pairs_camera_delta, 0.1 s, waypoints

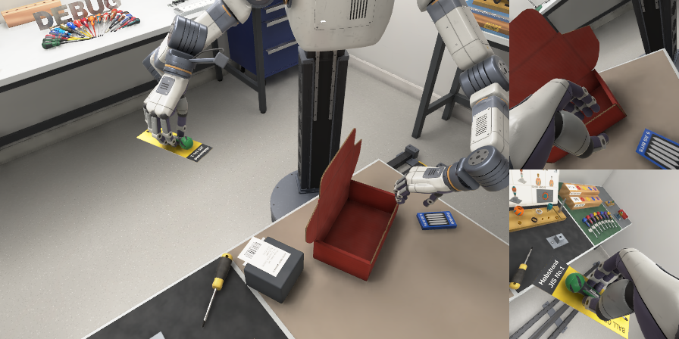R -179 -72 872, 4 77 64, -53 55 -64, 12, tips 15 33 125, 21 59 126, 4 60 126, -13 54 122, -27 55 109. L 407 70 969, 7 64 76, 81 41 -42, 36, tips 15 -21 124, 21 -72 125, 4 -72 125, -12 -73 122, -27 -75 109. Base. Camera 864, -7 -73 -68

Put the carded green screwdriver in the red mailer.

R: position x=-1 y=+0 z=+0 grip=-12 thumb thumb_x=+0 thumb_y=+19 thumb_z=-7 index index_x=+0 index_y=-13 index_z=-5 middle middle_x=+0 middle_y=-2 middle_z=-1 ring ring_x=+0 ring_y=-4 ring_z=-2 | L: position x=-40 y=+9 z=+7 rotation rx=-0.1 ry=+0.2 rz=-0.3 grip=-1 thumb thumb_x=+0 thumb_y=+0 thumb_z=+0 index index_x=+0 index_y=+0 index_z=+0 middle middle_x=+0 middle_y=+0 middle_z=+0 ring ring_x=+0 ring_y=-1 ring_z=+0 little little_x=+0 little_y=+0 little_z=+0 | base forward=+0 left=+0 turn_left=+0.0
